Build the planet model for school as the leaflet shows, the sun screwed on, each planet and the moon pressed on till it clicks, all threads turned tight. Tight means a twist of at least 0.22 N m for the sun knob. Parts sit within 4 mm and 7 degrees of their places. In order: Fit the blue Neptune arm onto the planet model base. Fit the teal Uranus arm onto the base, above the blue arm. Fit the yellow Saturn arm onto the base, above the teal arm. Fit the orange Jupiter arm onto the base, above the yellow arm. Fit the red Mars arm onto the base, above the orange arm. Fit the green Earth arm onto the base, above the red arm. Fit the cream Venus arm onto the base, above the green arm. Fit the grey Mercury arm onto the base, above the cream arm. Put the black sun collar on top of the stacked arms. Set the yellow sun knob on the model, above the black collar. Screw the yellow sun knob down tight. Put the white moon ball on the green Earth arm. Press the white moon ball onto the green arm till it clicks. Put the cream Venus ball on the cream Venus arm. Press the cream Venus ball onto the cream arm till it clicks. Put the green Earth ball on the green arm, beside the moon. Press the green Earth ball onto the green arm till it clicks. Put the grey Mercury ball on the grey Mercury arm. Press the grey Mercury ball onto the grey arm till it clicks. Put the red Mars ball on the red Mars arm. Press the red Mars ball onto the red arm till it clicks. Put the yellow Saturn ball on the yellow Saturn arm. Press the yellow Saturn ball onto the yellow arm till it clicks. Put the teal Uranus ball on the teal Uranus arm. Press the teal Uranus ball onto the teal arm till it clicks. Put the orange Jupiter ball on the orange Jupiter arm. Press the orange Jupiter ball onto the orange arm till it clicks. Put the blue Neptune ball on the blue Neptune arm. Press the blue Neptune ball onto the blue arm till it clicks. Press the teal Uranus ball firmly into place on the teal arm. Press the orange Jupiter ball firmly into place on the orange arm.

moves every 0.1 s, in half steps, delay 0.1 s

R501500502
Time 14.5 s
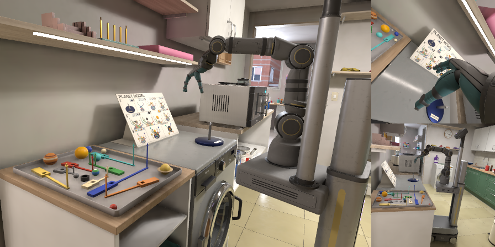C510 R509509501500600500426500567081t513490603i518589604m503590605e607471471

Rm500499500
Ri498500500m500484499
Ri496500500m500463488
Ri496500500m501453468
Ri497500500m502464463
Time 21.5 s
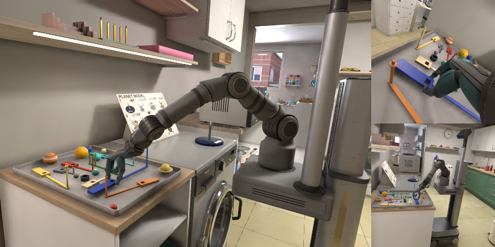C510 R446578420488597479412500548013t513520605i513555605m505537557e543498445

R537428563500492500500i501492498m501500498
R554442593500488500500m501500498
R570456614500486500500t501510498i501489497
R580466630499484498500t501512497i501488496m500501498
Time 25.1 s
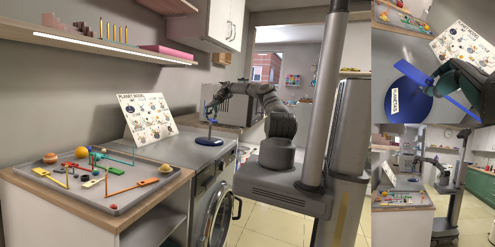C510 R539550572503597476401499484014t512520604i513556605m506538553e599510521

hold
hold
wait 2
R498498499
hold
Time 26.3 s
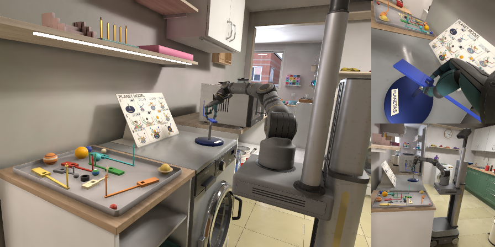C510 R539550572503597476401500485014t512520604i513556605m506538553e599509521

R498534499
R498544501
R498552501
R500562500
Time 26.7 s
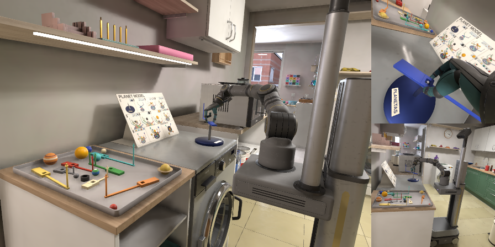C510 R538557572503597476401500485014t512520604i513556605m506538553e600511521

R499570498
R499578498e515530509
R499582498t502510498i502491497e513534509
R499578498t503512498i502489497e511534510
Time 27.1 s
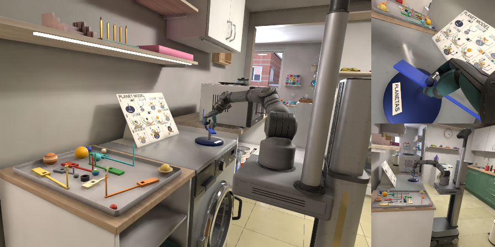C510 R538569572503597476401500485014t512520604i513556605m506538553e602515523

R499570498t502510498i501491498
R499552498t500503500i500497500
R499536498t500499500i500501500
Rt500498500i500501500
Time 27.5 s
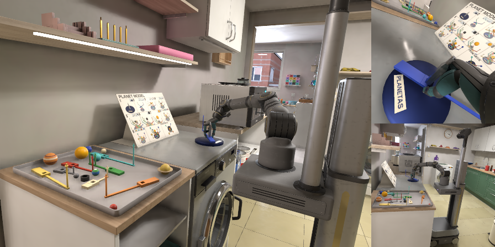C510 R538578571503597476401500485015t512519605i512557606m506538553e603519524

R498508501t500498500i500502500
Rt500497500i500502500
Rt500495500i500507500m500500501
Rt500495500i500507500m500499505
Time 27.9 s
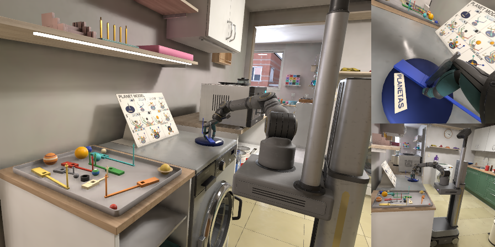C510 R538579571503597476401500485020t512516605i512560606m506538553e603520524

Rt501497500m500498506
Rt501499500m500499506
Rm500500505
hold
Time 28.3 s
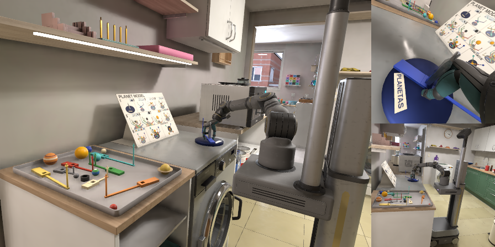C510 R538579572503597476401500485025t513513605i512565606m506536560e603520524

hold
R500492500
R500482500
R499458498
R499436498
